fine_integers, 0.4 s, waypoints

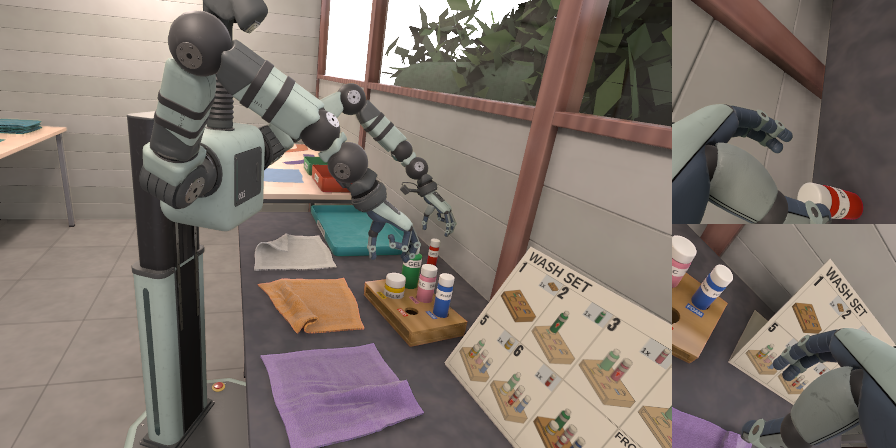R 514 -176 254, 1 0 -100, 94 33 1, 49, tips 13 8 105, 20 70 105, 6 70 105, -8 34 55. L 596 356 135, 0 -1 -100, -96 29 -1, 60, tips 12 -3 104, 20 -76 105, 5 -75 106, -9 -34 55. Base. Camera 586 -918 578, -22 91 -34, 96 27 8
51400,-17609,25422,18143,25589,53,4891,1257,820,10470,2025,6978,10526,580,6964,10513,-846,3379,5505,59624,35567,13536,18760,-25176,122,6029,1243,-266,10442,2025,-7560,10539,509,-7549,10563,-860,-3413,5523,0,0,0

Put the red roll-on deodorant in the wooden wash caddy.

51383,-17623,25425,18145,25592,65,4928,1257,831,10471,2022,6997,10527,576,6971,10510,-844,3379,5515,60379,38013,12176,19202,-24816,131,6074,1230,-299,10444,2022,-7580,10537,467,-7524,10560,-858,-3413,5533,14,-7,0
